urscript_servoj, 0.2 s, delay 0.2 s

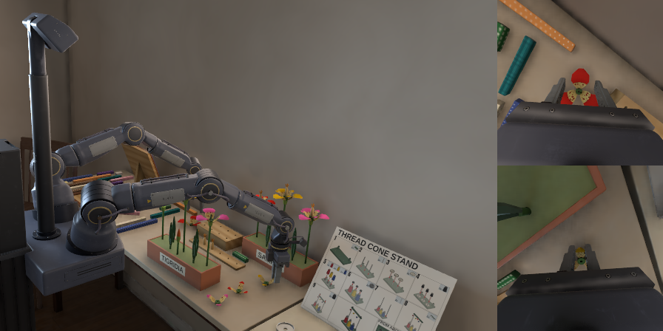R joints 25 72 -15 36 -3 63 1, 601 -489 30, 0 1 -100, -48 -88 -1, 19. L joints -12 76 -7 49 -26 52 54, 682 105 70, 18 10 -98, 50 -87 0, 56. Torso joints 577. Base. Camera -552 -1445 925, 68 67 -30, 72 -69 8
servoj([0.4334, 1.2570, -0.2630, 0.6341, -0.0568, 1.0937, 0.0231]) # right
rq_move(211) # right
servoj([-0.2055, 1.3294, -0.1220, 0.8474, -0.4600, 0.9058, 0.9491]) # left
rq_move(125) # left
set_torso([0.577])
set_base([0.000, 0.000, 0.0000])

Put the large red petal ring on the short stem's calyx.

servoj([0.4122, 1.1968, -0.2664, 0.6988, -0.0630, 1.0854, 0.0212]) # right
rq_move(218) # right
servoj([-0.1936, 1.3634, -0.1225, 0.8145, -0.4588, 0.9003, 0.9420]) # left
set_base([0.000, 0.000, -0.0001])
